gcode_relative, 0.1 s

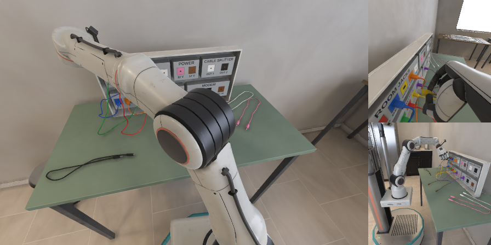R 638 271 229, 50 1 -87, 4 -100 1, 1, tips 23 50 154, 27 80 157, 9 65 87, -14 62 78, -32 60 71. Base. Camera 23 150 582, 71 -7 -70, -10 -100 0

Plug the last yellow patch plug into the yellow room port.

G91 G1 X7.3 Y1.1 Z0.9 A0.0 B1.0 C-0.6 S0.0
M100 (thumb) -0.4 -1.0 1.0
M100 (middle) 1.0 -0.1 1.3
M100 (ring) 0.1 -0.6 0.9
